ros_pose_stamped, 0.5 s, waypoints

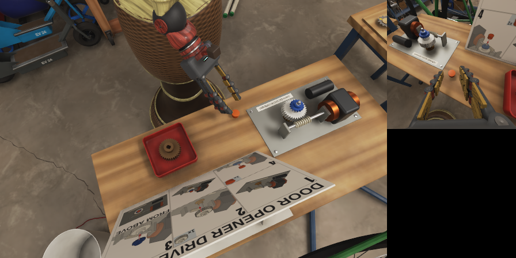R 422 -158 58, 70 5 -71, 8 -100 0, 45. Camera 601 -447 643, -31 24 -92, 73 68 -7
pose: {position: {x: 0.4220, y: -0.1582, z: 0.0584}, orientation: {x: -0.924, y: -0.037, z: -0.380, w: 0.013}}
gripper: {position: 0.0451}

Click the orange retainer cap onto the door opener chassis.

pose: {position: {x: 0.4440, y: -0.1568, z: 0.0303}, orientation: {x: -0.924, y: -0.037, z: -0.380, w: 0.013}}
gripper: {position: 0.0361}
